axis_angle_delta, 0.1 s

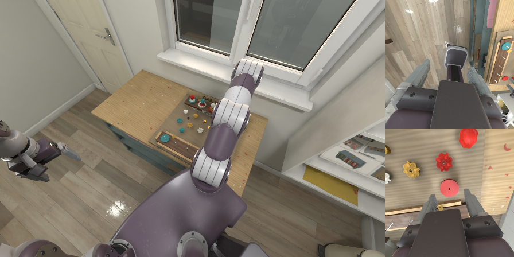R 161 -434 83, 1 1 -100, -95 -31 -1, 69. L 414 176 396, 0 0 -100, 0 -100 0, 94. Base. Head -43 57. Camera -9 -50 885, 40 -36 -84, -68 -73 0

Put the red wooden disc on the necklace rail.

right position: 0.0 -0.1 -0.7; rotation: -0.78 0.63 -0.04 0.5
left position: 0.1 0.0 -0.1
base: 0.0 0.0 0.0
